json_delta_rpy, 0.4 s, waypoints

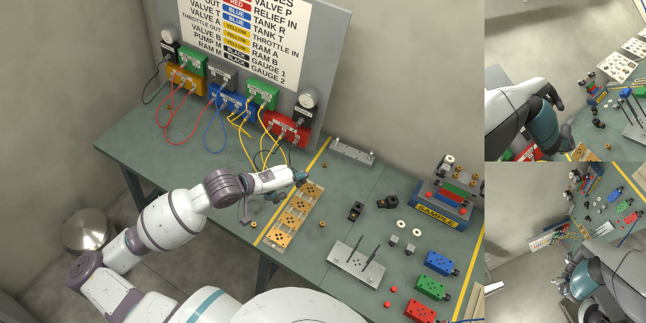R 570 -365 1440, -19 88 44, 41 48 -77, 1, tips 22 42 153, 24 72 154, 8 56 78. L 585 261 1097, 46 -27 -84, -73 42 -54, 19, tips 24 -30 133, 25 -86 135, 9 -55 92. Base. Camera -13 57 2067, 50 32 -80, 56 -83 2

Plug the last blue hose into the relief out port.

{"right": {"position": {"x": -0.2, "y": 21.1, "z": 45.3}, "rotation": {"roll": -3.7, "pitch": -0.4, "yaw": -0.2}, "grip": 0.00, "thumb": {"thumb_x": 5.0, "thumb_y": 21.9, "thumb_z": -7.9}, "index": {"index_x": 3.6, "index_y": -21.0, "index_z": -8.7}, "middle": {"middle_x": 0.0, "middle_y": 0.0, "middle_z": -0.1}}, "left": {"position": {"x": 0.3, "y": 0.5, "z": 0.0}, "rotation": {"roll": 0.0, "pitch": 0.3, "yaw": 0.2}, "grip": 0.17, "thumb": {"thumb_x": 0.1, "thumb_y": 0.3, "thumb_z": 0.0}, "index": {"index_x": -0.3, "index_y": -0.1, "index_z": -0.3}, "middle": {"middle_x": 0.0, "middle_y": 0.0, "middle_z": -0.7}}, "base": {"forward": 0.0, "left": -0.1, "turn_left": 0.0}}
